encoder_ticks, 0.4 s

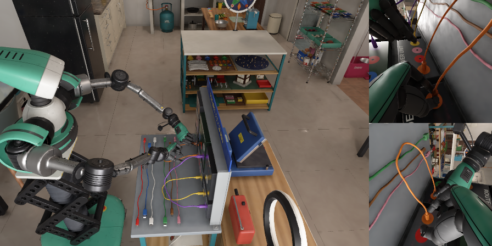R joints 95 24 -118 85 13 -14 23, 618 29 867, 77 1 -64, -1 100 0, 16, tips 15 26 124, 15 69 126, 7 44 74, -10 40 66, -21 39 60. L joints 88 39 -113 68 -15 13 39, 687 164 848, 76 1 -65, -1 100 0, 0, tips 17 -36 124, 16 -58 126, 7 -45 63, -10 -44 56, -22 -42 51. Torso joints 263. Base. Camera 568 -888 1840, 5 78 -62, 100 -5 2
3126,2318,700,3018,2199,1885,2312,16,15,26,124,15,69,126,7,44,74,-10,40,66,-21,39,60,3050,2492,767,2824,1880,2201,2495,0,17,-36,124,16,-58,126,7,-45,63,-10,-44,56,-22,-42,51,263,0,0,2048

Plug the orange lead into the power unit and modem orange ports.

3126,2314,699,3013,2201,1888,2312,15,15,26,124,15,68,126,7,44,74,-10,40,66,-21,39,60,3038,2473,783,2772,1883,2228,2487,0,19,-65,111,22,-28,111,7,-45,64,-10,-44,56,-21,-42,51,263,0,0,2048
